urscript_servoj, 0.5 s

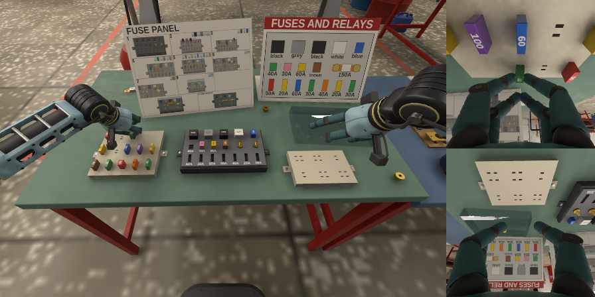R joints 65 80 -58 130 -111 77 138, 474 -295 170, 50 1 -87, -2 100 0, 41, tips 18 -29 131, 19 29 131, -19 66 131, -19 -66 131. L joints 57 57 -63 94 -126 66 128, 603 309 54, 50 2 -87, -2 100 1, 9, tips 18 11 131, 19 -14 130, -19 -6 131, -19 5 131. Torso joints 697. Base. Head 0 52. Camera 129 0 541, 62 0 -78, 0 -100 0
servoj([1.1284, 1.4034, -1.0135, 2.2638, -1.9372, 1.3504, 2.4112]) # right
rq_move(161) # right
set_thumb([0.018, -0.029, 0.131]) # right
set_index([0.019, 0.029, 0.131]) # right
set_middle([-0.019, 0.066, 0.131]) # right
set_ring([-0.019, -0.066, 0.131]) # right
servoj([0.9955, 0.9864, -1.0920, 1.6452, -2.1995, 1.1532, 2.2341]) # left
rq_move(235) # left
set_thumb([0.018, 0.011, 0.131]) # left
set_index([0.019, -0.014, 0.130]) # left
set_middle([-0.019, -0.006, 0.131]) # left
set_ring([-0.019, 0.005, 0.131]) # left
set_torso([0.697])
set_base([0.000, 0.000, 0.0000])
set_head([-0.0006, 0.8992])

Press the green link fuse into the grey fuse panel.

servoj([1.1283, 1.4044, -1.0135, 2.2643, -1.9370, 1.3499, 2.4112]) # right
set_thumb([0.018, -0.030, 0.131]) # right
set_index([0.019, 0.028, 0.131]) # right
servoj([1.0588, 0.9927, -1.0551, 1.7030, -2.1563, 1.2606, 2.2428]) # left
rq_move(255) # left
set_thumb([0.019, -0.017, 0.113]) # left
set_index([0.019, 0.026, 0.102]) # left
set_middle([-0.019, 0.032, 0.099]) # left
set_ring([-0.019, -0.032, 0.099]) # left
set_base([0.000, 0.000, -0.0002])
